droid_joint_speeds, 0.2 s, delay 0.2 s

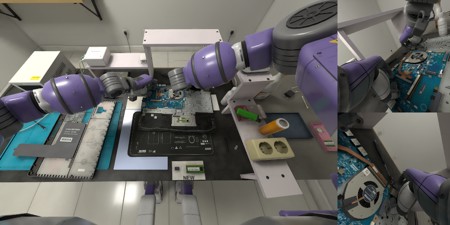R joints 118 16 -126 94 40 -78 93, 559 -113 23, 3 -44 -90, 100 -3 5, 17, tips 16 24 106, 17 70 108, 6 44 74, -10 40 66. L joints 84 49 -84 101 43 -24 37, 532 82 21, 10 -27 -96, -81 54 -23, 6, tips 18 -31 103, 18 -62 107, 7 -43 74, -10 -40 66. Torso joints 381. Base. Head 0 63. Camera 163 0 500, 46 0 -89, 0 -100 0

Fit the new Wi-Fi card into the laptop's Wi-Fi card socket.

[0.10, 0.04, 0.08, 0.15, 0.05, -0.11, -0.01, 0.82, 0.000, 0.000, 0.000, 0.000, 0.000, 0.000, 0.000, 0.000, 0.000, 0.000, 0.000, 0.000, 0.02, 0.05, 0.02, 0.09, 0.02, -0.05, 0.01, 0.75, -0.003, 0.010, 0.003, 0.000, 0.000, 0.000, 0.000, 0.000, 0.000, 0.000, 0.000, 0.000, 0.000, 0.000, 0.000, 0.00, 0.00, 0.00]
